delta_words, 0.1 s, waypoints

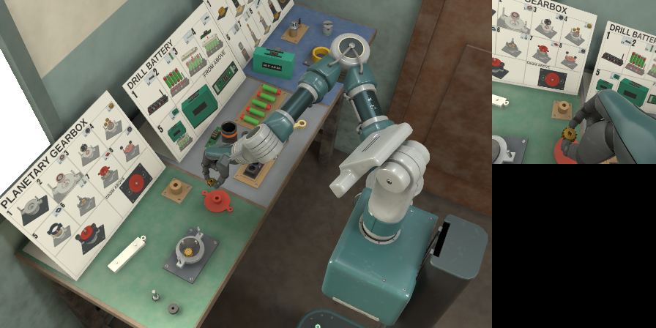R -107 1101 752, -25 94 -23, -69 -1 73, 11, tips 16 28 124, 16 63 126, 6 45 63, -10 43 56, -22 42 51. Base. Camera 1265, -1 81 59, 100 2 0

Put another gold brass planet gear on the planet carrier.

R left 42 down 52 near 120 ccw 13 close 11t500504499i500494498m500499503r500499502l501499502 B500499500
